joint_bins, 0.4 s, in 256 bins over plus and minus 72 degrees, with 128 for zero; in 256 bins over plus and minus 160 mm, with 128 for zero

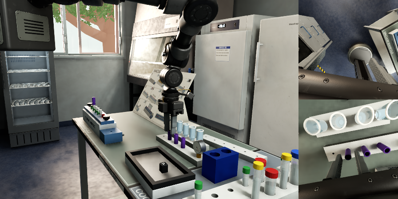R joints 80 67 -124 102 -49 -12 -14, 373 -494 63, 0 0 -100, -69 -72 0, 32. L joints -34 145 30 103 -60 37 144, 503 384 452, 0 0 -100, 0 -100 0, 110. Torso joints 864. Base. Camera -502 -669 362, 94 28 -20, 29 -96 0

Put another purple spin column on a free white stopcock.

128 128 128 128 128 128 128 20 128 128 128 128 128 128 128 255 128 128 128 128
